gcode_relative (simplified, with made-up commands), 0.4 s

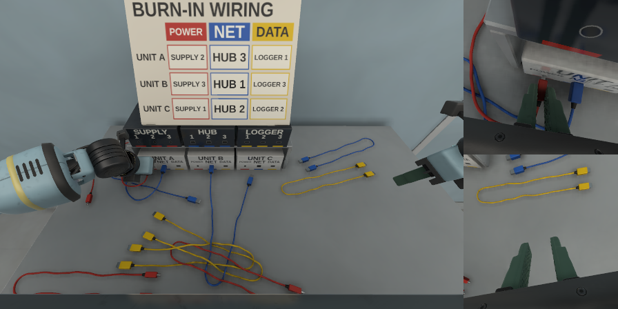R 410 -384 200, 29 10 -95, 34 -94 0, 28. L 555 280 33, 49 0 -87, 1 -100 0, 11. Base. Head 0 48. Camera 164 0 547, 67 0 -74, 0 -100 0

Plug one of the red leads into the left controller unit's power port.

T2 G91 G1 X13.0 Y0.3 Z0.5 A0.0 B0.0 C0.0 S0.4
